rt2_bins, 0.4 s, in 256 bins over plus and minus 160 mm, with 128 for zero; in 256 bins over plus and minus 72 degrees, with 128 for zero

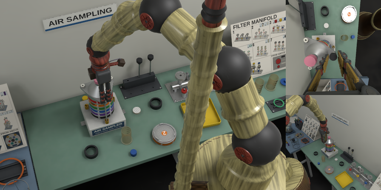R 481 456 259, 1 0 -100, -94 -35 -1, 34. Base. Camera -508 321 1500, 62 -1 -78, -2 -100 1

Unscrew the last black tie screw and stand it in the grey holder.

0 128 128 128 128 129 43 190 128 128 128
